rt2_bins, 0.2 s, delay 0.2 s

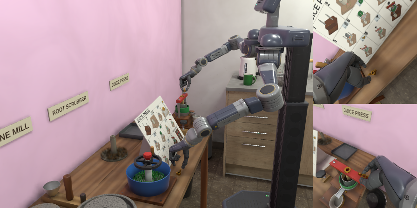R 521 -255 225, 2 47 -88, 100 -3 0, 5, tips 16 32 124, 16 59 126, 6 45 63, -10 43 56, -22 42 51. L 504 479 54, 5 11 -99, -91 42 0, 19, tips 15 -23 124, 15 -70 126, 6 -44 75, -10 -40 66, -22 -39 59. Base. Camera 400 1637 725, 16 -94 -30, -99 -16 -4

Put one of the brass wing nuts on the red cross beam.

0 128 127 125 128 128 128 255 128 128 128 128 128 128 128 128 128 128 128 128 128 128 128 128 128 128 128 128 128 205 128 128 128 128 128 128 128 128 128 128 128 128 128 128 128 128 128 128
